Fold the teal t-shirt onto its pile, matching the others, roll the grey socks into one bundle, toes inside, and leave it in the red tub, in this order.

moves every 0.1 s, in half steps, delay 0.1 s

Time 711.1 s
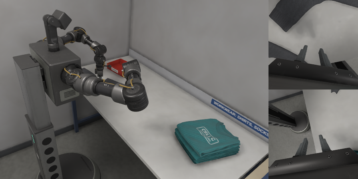C532 R498695527480594527581500559039e511632447 L438743661500600500512500401040e392649691

L412512521e425500523
L416512519500504500496
L421514518500504500500
L427518517
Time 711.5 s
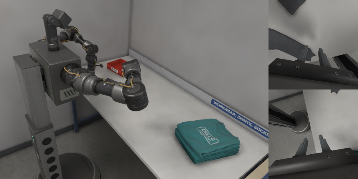C532 R498695527480594527581500559039e511631447 L420745666500600500509500400036e375649696

L438524515
L449532513500502500500
L461546510
L477554506
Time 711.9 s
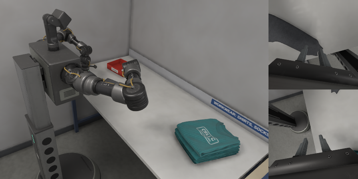C532 R498695527480594527581500559039e511631447 L407750669500600500507500400036e362653698

L489546502
L497528500
L500512500
L500504500500500500497
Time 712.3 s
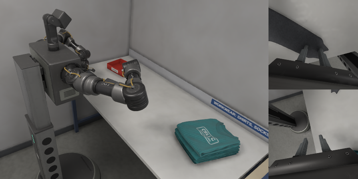C532 R498695527480594527581500559039e511631447 L404760670500600500507500400036e359658697

hold
hold
hold
hold
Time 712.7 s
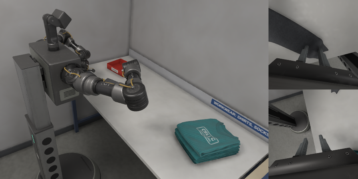C532 R498695527480594527581500559039e511631447 L404760670500600500507500400033e359658697

hold
L500502500500500500496
hold
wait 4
L500502500500500500494
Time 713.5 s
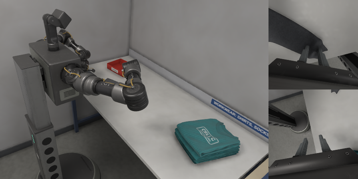C532 R498695527480594527581500559039e511631447 L404760670500600500507500400030e359658697

hold
hold
hold
L500502500500500500496
hold
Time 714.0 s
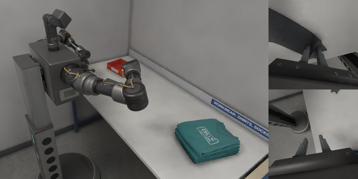C532 R498695527480594527581500559039e511631447 L404760670500600500507500400020e359658697

hold
hold
L500502500500500500494
hold
hold
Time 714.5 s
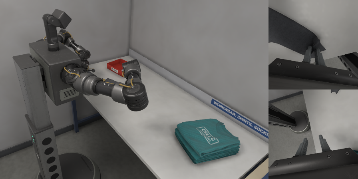C532 R498695527480594527581500559039e511631447 L404760670500600500507500400014e359659697

hold
L500502500500500500496
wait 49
L500502500500500500497
L500502500500500500497
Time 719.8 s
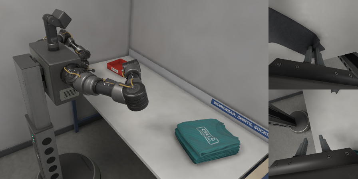C532 R498695527480594527581500559039e511631447 L404760670500600501507501400010e360659697

hold
hold
L500502500497500500495
hold
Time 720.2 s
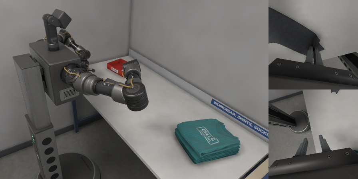C532 R498695527480594527581500559039e511631447 L404760670500600501507501400005e360659697

L500504500500500500500
hold
hold
hold
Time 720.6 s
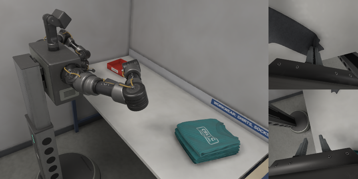C532 R498695527480594527581500559039e511631447 L404760670500600500507500400004e359659697

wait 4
L500496503
L500488507
L499474516
L498460523
L498448530
